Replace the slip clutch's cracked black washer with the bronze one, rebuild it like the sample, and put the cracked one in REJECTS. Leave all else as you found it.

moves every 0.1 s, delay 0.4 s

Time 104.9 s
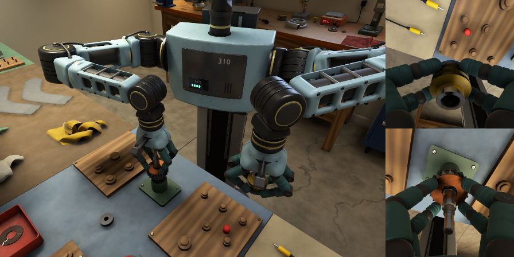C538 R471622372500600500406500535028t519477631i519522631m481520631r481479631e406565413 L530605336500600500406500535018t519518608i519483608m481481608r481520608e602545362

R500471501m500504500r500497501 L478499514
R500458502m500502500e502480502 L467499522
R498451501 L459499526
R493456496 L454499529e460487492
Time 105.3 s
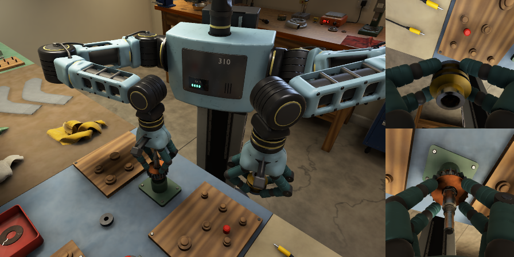C538 R471620372500600500406500534030t518477631i519523631m481522631r481478631e407565413 L529605336500600500406500535018t519518608i519483608m481481608r481520608e601545361

R486467489 L453500529e457487494
R473485478500501500500m500499500 L452500530
R462501469 L452499530
R457521465 L452499530
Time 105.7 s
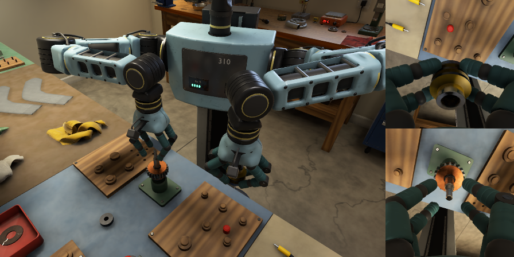C538 R471605372500600500406500534031t518476631i519524631m481524631r481476631e407558414 L516606344501600500406501535018t519518608i519483608m481481608r481520608e590541359

R457537466 L452499529
R461549469 L453500529
R464555472 L453499530
R467556474 L455500529e453499509
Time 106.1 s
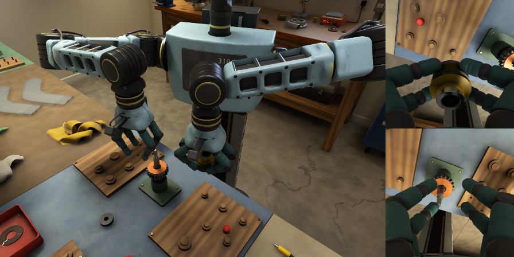C538 R461602364501600501406500535031t518476631i519524631m481524631r481476631e406558415 L501606353501600500406501535018t519518608i519484608m481481608r481520608e578538358

R469554476 L457499528e455500511
R475546480 L464499523e463501511
R482535485 L473499518
R490520492 L484499510
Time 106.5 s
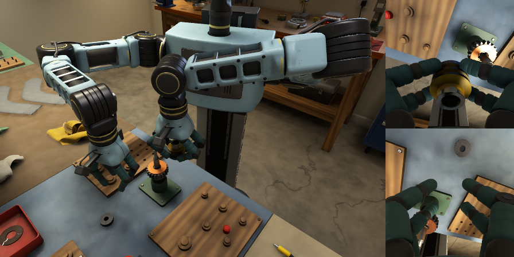C538 R446621351501600501406500535031t518476631i519524631m481523631r481476631e404567415 L482606365501600500406501535018t519518608i519484608m481481608r481520608e557537359

L494499505
hold
hold
hold
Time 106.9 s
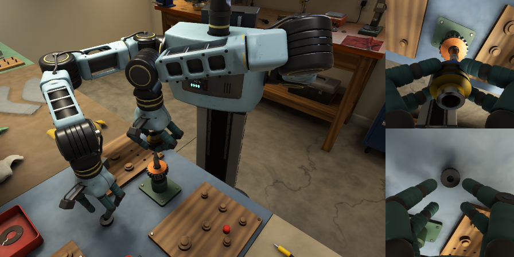C538 R438635346501600501406500535031t518476631i519524631m481523631r481476631e405573414 L471606371501600500406501535018t519518608i519484608m481481608r481520608e546537363

R501500501
R502500500 L502499500
R503500500
hold
hold
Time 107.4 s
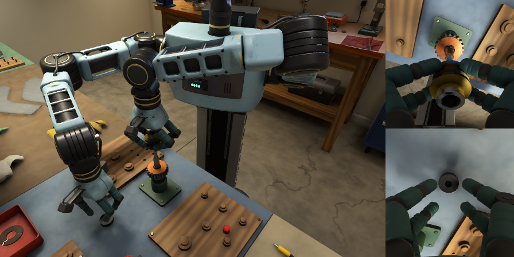C538 R438635345500600500406500535031t518476631i519524631m481523631r481476631e405573414 L471606372500600500406500535018t519518608i519484608m481481608r481520608e546538363

hold
R501513501 L502512500
R502526502 L502526500
R502530502 L502537500
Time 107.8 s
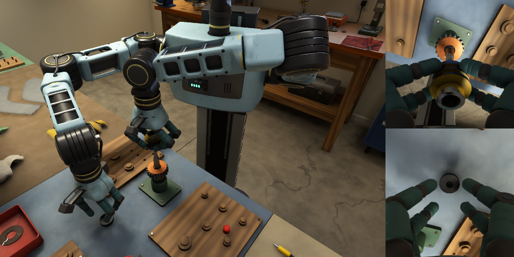C538 R438635345500600500406500535031t518476631i519524631m481523631r481476631e405573414 L471606372500600500406500535018t519518608i519484608m481481608r481520608e546538363

R502524501 L502539501
R501514501 L501535502
L502529502
L502522501
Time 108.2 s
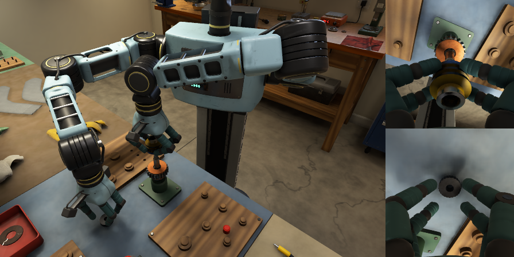C538 R438641345500600500406500535031t518476631i519524631m481523631r481476631e406575414 L471612371500600500406500535018t519518608i519484608m481481608r481520608e546539362

L501517500
Rr500501500 L500509500t500489493i500515489r500483488
hold
hold
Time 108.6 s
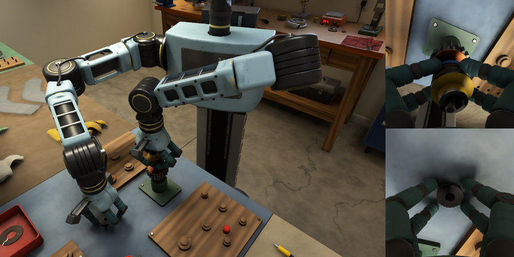C538 R438646345500600500406500535031t518476631i519524631m481523631r481476631e406577413 L471625371500600500406500535018t519518608i519484608m481482608r481520608e543545360

L501499500
hold
Rm500501500r500501499
hold
hold
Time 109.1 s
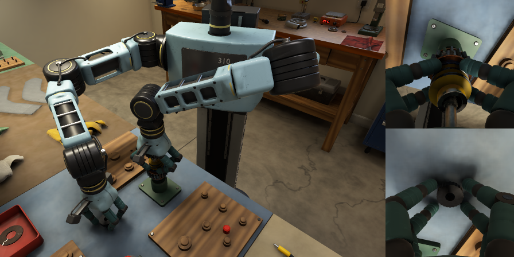C538 R438646345500600500406500535031t518476631i519524631m481523631r481476631e406577413 L471627371500600500406500535018t519518608i519484608m481481608r481520608e543546360

hold
Rr500499500
Rr500499501
Rt500501500i500499500m500499500r500500501 Lt500490494m500517487
R501500500500499500500t500510500i500490500m500490500r500510500 L501500501t500495497i500508495m500509494r500491495
Rt500505499i500492498m500492498r500507498 L501501501500499500500t500501500i500499500m500499500r500501500
Rt500510497i500484495m500485495r500516495 Lt500503500i500497500m500497500r500503500
Rt500512495i500480492m500482492r500518492 L501501500500500500500t500505500i500495500m500496500r500504501
Rt500510497i500486495m500488496r500513496
Rt500507498i500491497m500493498r500507498 Lm500498500
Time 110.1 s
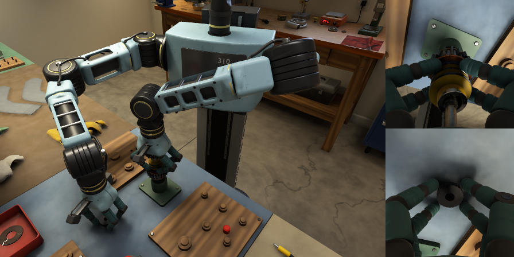C538 R438646345500600500406500535021t518482631i519519631m481518631r481482631e406577413 L471627371500600500406500534019t519518608i519483608m481481608r481520608e543546360

R501499501500499500500 L501491501r500502501
Ri500490497 L501477501t500501500
R502489501500498500500t500507498m500492497r500508497 L501461501i500499500
R503475502500496500500i500489496m500491497 L502450501r500499499
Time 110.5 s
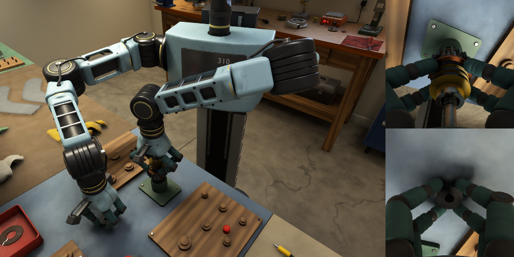C538 R438646345500600500406500534015t519484630i519515630m481512629r481487629e406577413 L471627371500600500406500534028t519523608i519479608m481478608r481523608e543546360

R508461506500484500500 L509453496500498500500t500500501i500498501r500499500
R514455511500466500500t500508497i500488495r500509496 L518465490500496500500m500499501
R519453516500451500500t500509496i500486494m500489495r500511495 L533483480500491500500t500501501r500500501
R522454517500442501500t500510496i500484493m500488494r500512494 L546498470500487499500
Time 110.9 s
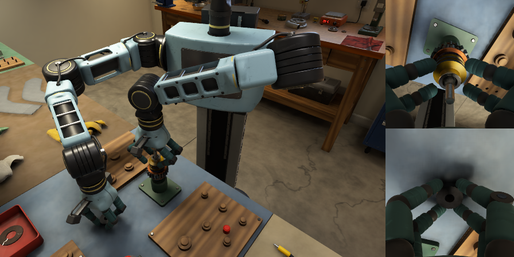C538 R439644345500600500405500533015t519484630i519515630m481513629r481487629e406577413 L471618371500600500406500534029t519523608i519478608m481477608r481524609e544543361

R523456518500439501500r500512495 L555513465500483499500e549500489
R523457519501438500500t499509497 L558525463500482499500i500499500e550505490
R523458520501438500500m500488495 L558532464500481500500e549509492
R523459520501438500500 L557536464500481500500e546513493
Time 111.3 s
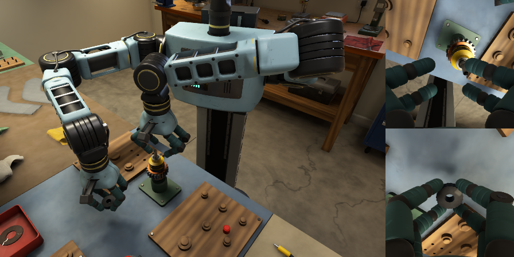C538 R443629349500600500400500492014t519485630i519515630m481512629r481488629e404572415 L478607367499600500404500528031t519524609i519477609m481476609r481524609e552538360

R525463521501438500500 L555536466500482499500
R528469523501438500500 L552536468500483499500
R532478527501438500500 L543533474500486499500
R536486530501438500500e507493493 L531529481500490499500
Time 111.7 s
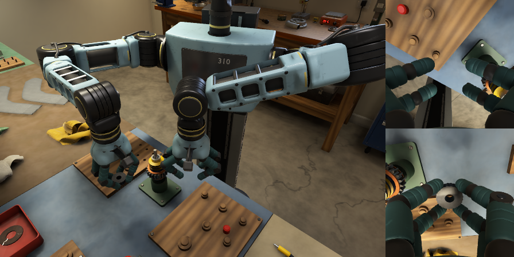C538 R452612356500600499440499420014t519484630i519515630m481512629r481488629e404565416 L500618352499600500400499503032t519524609i519476609m481476609r481524609e574540356

R535492530500442500500e507497492 L518520490
R532495527501449500500e507499491 L508510496499497499500
R523497520501464500500e506501492
R513499512501480500500e504500495
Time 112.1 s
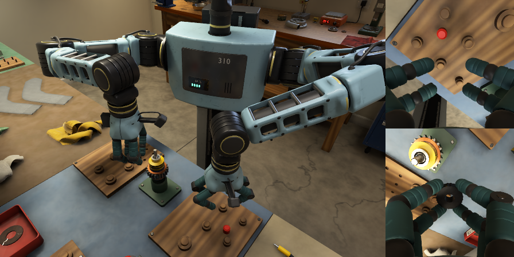C538 R461604363500600500501500400014t519484630i519515630m481512629r481488629e405562415 L515628342500600501401500487033t519524609i519476609m481476609r481524609e584545355

L500500501
hold
hold
hold
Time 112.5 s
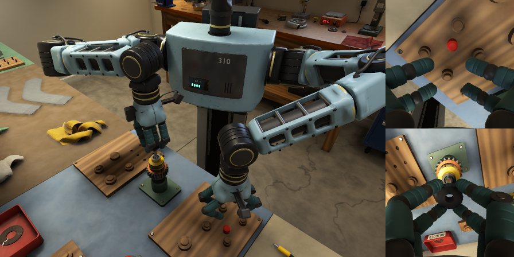C538 R471602371499600500554500416014t519484630i519515630m481512629r481488629e408561412 L518632340500600500401500483033t519524609i519476609m481476609r481524609e587547355

hold
hold
L499499502
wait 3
R500501501
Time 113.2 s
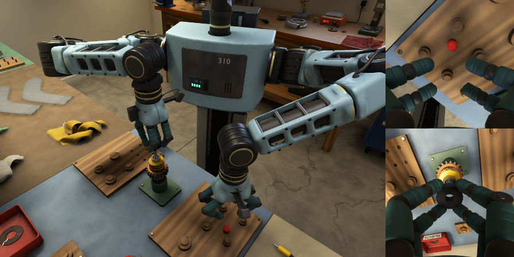C538 R471603372500600500557500418014t519484630i519515630m481512629r481488629e408561412 L518632340500600500401500483033t519524609i519476609m481476609r481524609e586547355

R500509501500497500500
R500518501500494500500
R500521501i501485494m501488495r501512495
R500517501
R500510502
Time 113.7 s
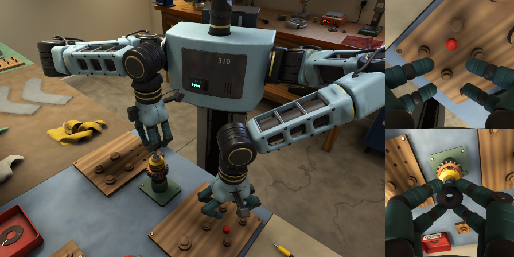C538 R471603372500600500557500418014t519484630i519515630m481512629r481488629e408562412 L517632340500600500401500483033t519524609i519476609m481476609r481524609e586547355

hold
hold
hold
hold
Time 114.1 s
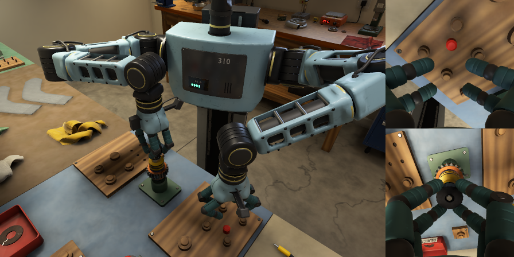C538 R471610372500600500561500421014t519484630i519515630m481512629r481488629e407565412 L517632340500600500401500483033t519524609i519476609m481476609r481524609e586547355

Ri501487495m501487494r501513494 Lt500502503i500498503m500498503r500502503
Lt500510512i500489513m500489513r500511512
Lt500524520i500474521m500474521r500526520
Lt500535518i500466519m500466519r500534519
Lt500530510i500469511m500469511r500531511
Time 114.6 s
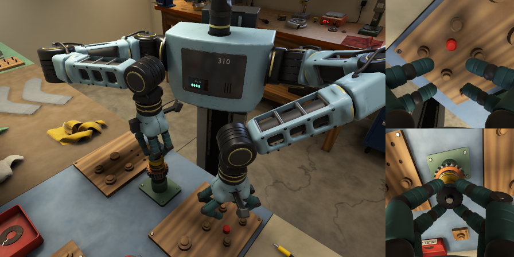C538 R471610372500600500561500421012t519485630i519514630m481512629r481488629e407565412 L517632340501600500401500483033t519524609i519476609m481476609r481524609e586547355

Li500483504m500482504r500518504
Lt500507500i500490500m500489500r500510500
hold
hold
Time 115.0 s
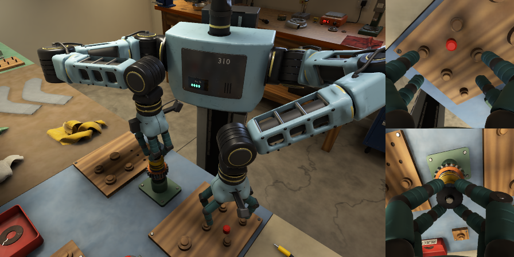C538 R471610372500600500561500421012t519486630i519514630m481512629r481488629e407565412 L517632340501600500401501483098t519559631i519444631m481445631r481556631e586547355

R501499502500524500500t499508497i501487495m501487494r501513494 Lt500488500i500512500m500512500r500488500
R501499502500549500500i501487495m501487494r501513494 Lm500512500
R501499502500567500500i501487495m501486494r501513494 Lt500489500i500512500m500512500
R502499502500573500500i501487495m501486494r501513494e500494501 Lt500489499i500511499m500510499r500490499
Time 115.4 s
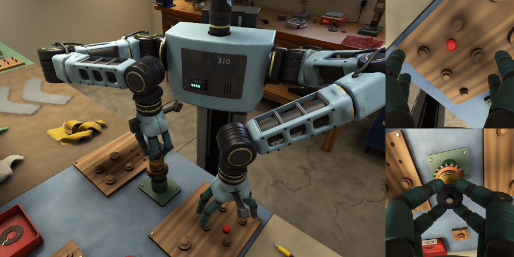C538 R471610372500600500561500421012t519486630i519514630m481512629r481488629e407565412 L517632340501600500401501483112t519566631i519435631m481434631r481565631e586547355

R502499502500574500500i501487495m501486494r501513494 Lt500489500i500511500m500511500r500489500
R502499502500574500500i501487495m501486494r501513494 Lt500489500i500511500m500511500r500489500
R502499501500574501500i501487495m501486494r501513494e500492501 Lt500488500i500512500m500512500r500488500
R502499501500575501500i501487495m501486493r501513494 Lt500488500i500512500m500511500r500489500
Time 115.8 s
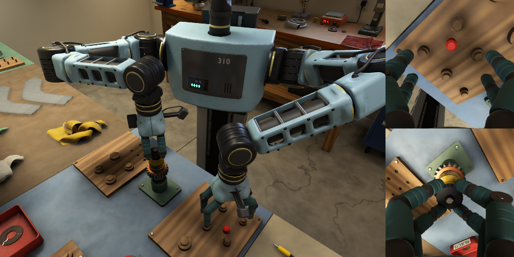C538 R471610372500600500498500400012t519486630i519514630m481512629r481488629e407564412 L517632340501600500401501483087t519552631i519448631m481448631r481552631e586547355

R501499501500575500500i502487495m501486493r501513494 Lt500488500i500512500m500512500r500488500
R501499501500575500500i502487495m501486493r501513494 Lt500488500i500512500m500512500r500488500
R501499501500574500500i502487495m502486493r502513494e502490501 Lt500488500i500512500m500512500r500488500
R501499501500574500500i502487495m502486493r502513493 Lt500495500i500512500m500512500r500488500
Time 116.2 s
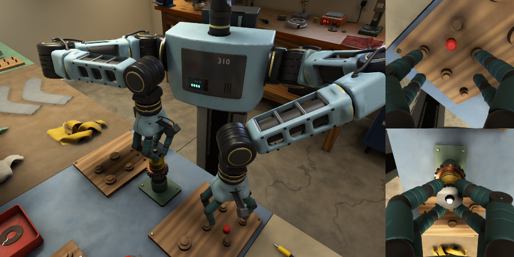C538 R471610372500600500428500430012t519486630i519514630m481512629r481488629e407562413 L517632340501600500401501483063t519539631i519460631m481459631r481541631e586547355

R501499501500574500500i502487495m502486493r502513493 Lt500494500i500506500m500506500r500494500
R501499501501574500500i502487495m502486493r502513493 Li500505500m500506500r500494500
R501499501501574500500t499507498i502487496m502487494r502513494 Lt500496499i500504499m500504499r500496499
R501499501500574500500i502487495m502486494r502513494e502491501 Lt500493498i500511497m500511497r500489497
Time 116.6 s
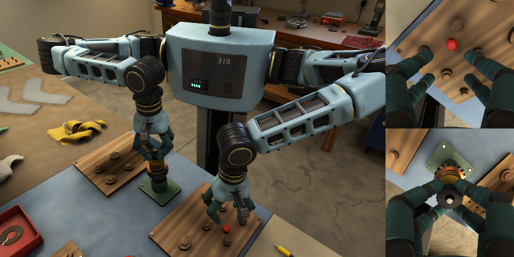C538 R471611372500600500403500524012t519486629i519514630m481512629r481488629e407559414 L517632340500600500401500483032t519523631i519475631m481474631r481526631e586547355

R500499501500574500500t499508497i502487495m502486494r502513494 Lt500499500i500501500m500502500r500499500
R500499501500574500500i502488495m502487494r502513494 Lt500501501
R500499501500574500500i502488495m502487494r502513494 Lt500503501
R500499501500573500500i502488495m502487493r502513493e502490502
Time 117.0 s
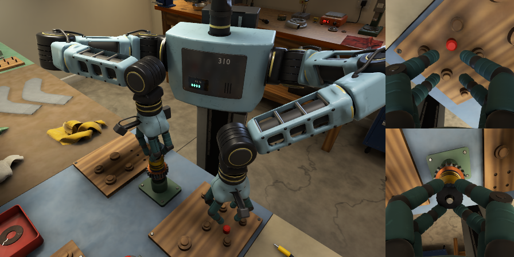C538 R471611372500600500459500591012t519485630i519514630m481512629r481488629e408556414 L517632340501600500401501483021t519519630i519481631m481480631r481519631e586547355

R500499501500573499500i502488495m502487493r502513493
R500499501500574499500i502488495m502487493r502513493 Lm500499500
R500499502500574500500i500485494m500487495r500512495
R500499502500570500500
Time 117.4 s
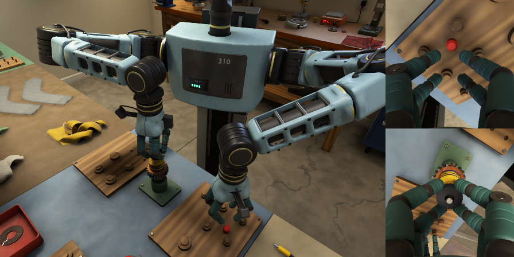C538 R471611372500600500535500594012t519485630i519514630m481512629r481488629e408554414 L517632340500600500401500483023t519520631i519481631m481481631r481520631e586547355

R500499502500549500500
hold
hold
R500499502499502500500
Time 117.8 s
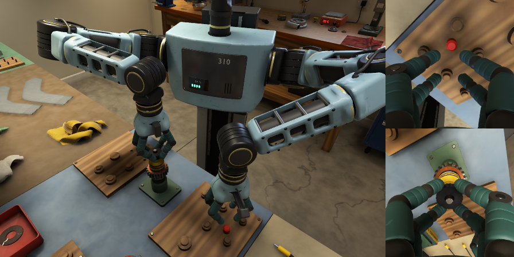C538 R471611372500600500598500522012t519485630i519513630m481512629r481488629e409550415 L517632340500600500401500483023t519520631i519480631m481480631r481520631e586547355

hold
hold
hold
R500500502500499500500t500508497i500486494
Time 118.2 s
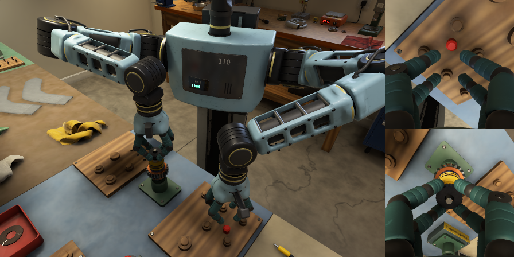C538 R471611372500600501600500500011t519485630i519513630m481512629r481488629e409549416 L517632340500600500401500483023t519520631i519480631m481480631r481520631e586547355

R500500502500498500500t500505498i500491496m500492496r500508497
Rt500498500i500501500m500502500r500498500
R500499502500494500500t499494501i500508501m500509501r500492501
R500500502500474500500t499493502i500509502m500510502r500491502e500501499
R500500502500452500500i500509502m500510502r500491502
R500500502499436500500i500505501m500506501
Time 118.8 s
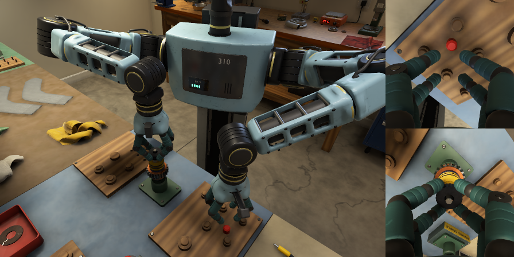C538 R471611372500600500600500500012t519485630i519513630m481512629r481487629e409549416 L517632340500600500401500483023t519520631i519480631m481480631r481520631e586547355

R500500501500429500500t500499500i500501500m500502500r500498500
R500499501500427500500t500501500m500499500r500501500
R501499501500427500500e499508497
R501500501500427500500m500499500r500501500
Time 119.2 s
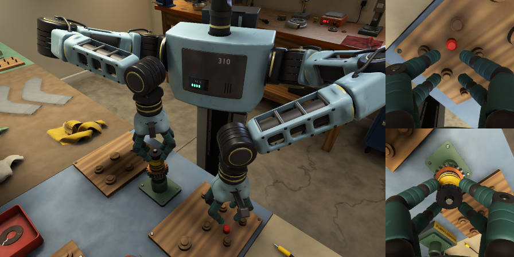C538 R471611372500600500594500535028t519478631i519522631m481522631r481478631e409551415 L517632340500600500401500483023t519520631i519480631m481480631r481520631e586547355

R501500501499426500500
R500500501499426500500
R500499501499426500500
R500499501500427500500e500507498
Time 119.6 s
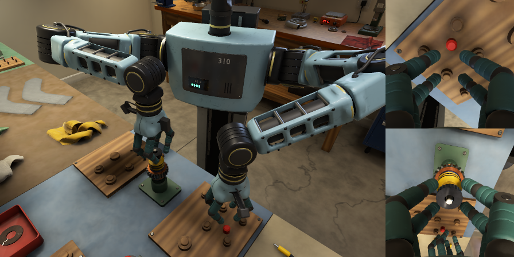C538 R471611372500600501532499595028t519479632i519522631m481522631r481478631e408554414 L517632340500600500401500483023t519520631i519480631m481480631r481520631e586547355

R500499501500427500500
R500500501500426500500
R500500501500426500500
R500500501500426500500e500506498
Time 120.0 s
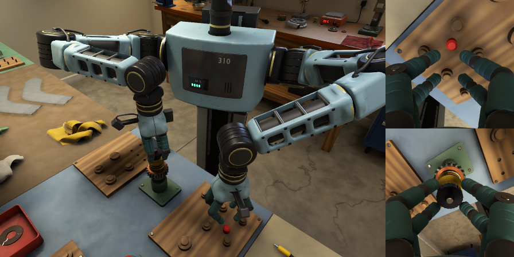C538 R471611372500600500456500590027t519479632i519522631m481522631r481478631e407557414 L517632340500600500401500483023t519520631i519480631m481480631r481520631e586547355

R500500501500427500500
R501499501500427500500
R501500501500426500500
R500500501500426500500
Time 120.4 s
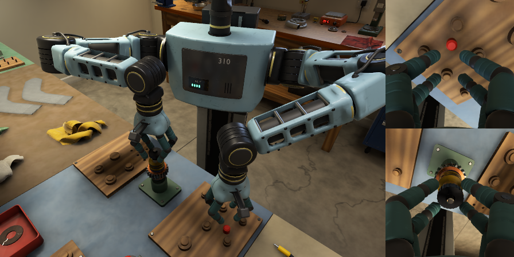C538 R471611372500600500401500510027t519479632i519522631m481522631r481478631e407560413 L517632340500600500401500483023t519520631i519480631m481480631r481520631e586547355

R500500501500426499500e499505500
R500499502500426500500
R500499501500426500500
R500499501500427500500
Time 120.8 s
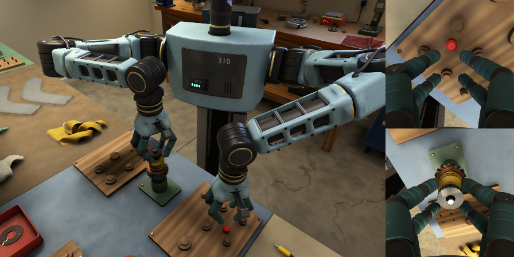C538 R471611372500600500422500437027t519479632i519522631m481522631r481478631e407562413 L517632340500600500401500483023t519520631i519480631m481480631r481520631e586547355

R500500501500431500500
R501500501500451500500
hold
hold
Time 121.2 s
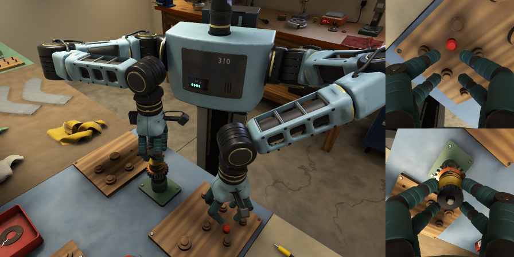C538 R471611372500600500501500400027t519479632i519522631m481522631r481478631e407563412 L517632340500600500401500483023t519520631i519480631m481480631r481520631e586547355

R500499501500498500500
hold
hold
R500500501500501500500t500506500i500494500m500495500r500505500
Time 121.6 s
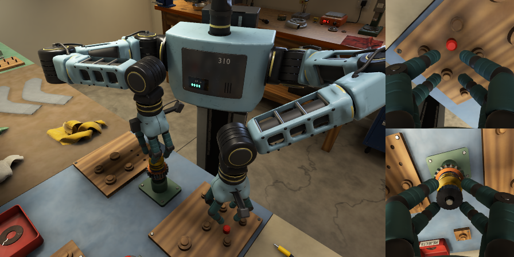C538 R471611372500600500560500420027t519479632i519522631m481522631r481478631e407566412 L517632340500600500401500483023t519520631i519480631m481480631r481520631e586547355

hold
R500500501500502500500t500506500m500495500r500505500
R500499501500506500500t500504500i500495500m500495500r500505500
R501499501500525500500t500504498i500496498m500495498r500504498e501495500
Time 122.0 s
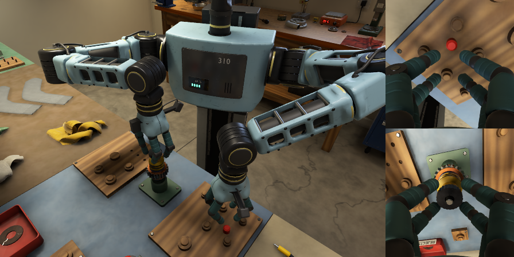C538 R471611372500600500562500421027t519479632i519522631m481522631r481478631e407566412 L517632340500600500401500483023t519520631i519480631m481480631r481520631e586547355

R501500501500547500500t500508497i500489496m500488496r500511496
R501500501500563500500t500512494i500483493m500482492r500516493
R501499501499570500500t500512495i500484493m500482492r500516493
R500499502499573500500i500484493m500482492r500516493
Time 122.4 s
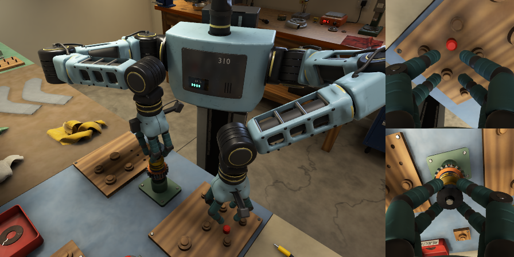C538 R471611372500600500553500415015t519485632i519516631m481517632r481484631e407565412 L517632340501600500401500483023t519520631i519480631m481480631r481520631e586547355

R500499502500574500500e500491502
R500499502500574500500r500516493
R501499502500574500500
R501499502500574500500
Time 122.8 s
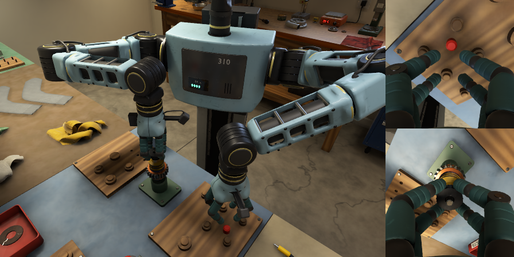C538 R471611372500600500476500403008t519489630i519512630m481515631r481486630e407564412 L517632340500600500401500483023t519520631i519480631m481480631r481520631e586547355

R501499502500574500500
R501499502500574500500
R501499502500574500500e500491502
R501499502500574500500
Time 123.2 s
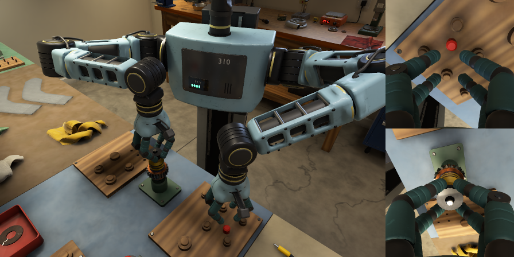C538 R471611372500600500414500449007t519489630i519512630m481515631r481486630e407561413 L517632340500600500401500483023t519520631i519480631m481480631r481520631e586547355

R501499503500574500500
R502499502500573500500
R502499502500573500500
R502499502500574500500e502489502
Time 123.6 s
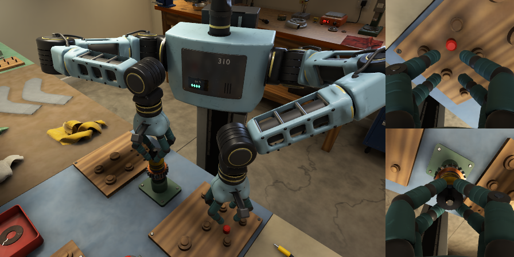C538 R471611372500600500406500535007t519489630i519512630m481515631r481486630e407559413 L517632340501600500401501483023t519520631i519480631m481480631r481520631e586547355

R502498502500574500500
R502499502500574500500
R502499502500574500500
R502499501500574500500
